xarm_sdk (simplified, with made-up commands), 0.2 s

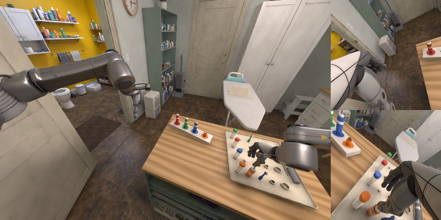R 423 -484 132, 2 -1 -100, 91 -41 2, 35, tips 14 25 134, 25 76 136, 7 77 136, -11 43 71. L 638 92 338, 0 0 -100, -100 0 0, 104, tips 9 10 133, 25 -112 135, 6 -113 135, -11 -113 131. Base. Camera 143 -9 663, 82 -7 -57, -8 -100 0
right.set_servo_cartesian([422.8, -484.2, 131.6, 178.9, -0.2, 65.9])
right.set_gripper_position(285)
right.move_thumb(14.4, 25.5, 134.3)
right.move_index(25.3, 76.4, 135.6)
right.move_middle(7.1, 76.5, 135.6)
right.move_ring(-10.6, 43.5, 71.1)
left.set_servo_cartesian([638.2, 92.4, 337.5, 179.9, 0.1, -90.0])
left.set_gripper_position(850)
left.move_thumb(8.8, 9.9, 133.1)
left.move_index(24.9, -112.5, 134.8)
left.move_middle(6.5, -112.6, 135.3)
left.move_ring(-11.4, -113.2, 131.3)
base.move(0.0, 0.0, 0.0)

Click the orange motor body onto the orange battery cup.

right.set_servo_cartesian([405.8, -496.8, 119.9, 179.2, -0.1, 65.8])
right.set_gripper_position(287)
right.move_thumb(14.1, 25.0, 134.3)
right.move_index(25.3, 77.1, 135.8)
right.move_ring(-10.6, 43.8, 70.5)
left.set_servo_cartesian([638.5, 92.2, 337.3, 179.9, 0.0, -90.0])
base.move(0.1, -0.1, 0.0)
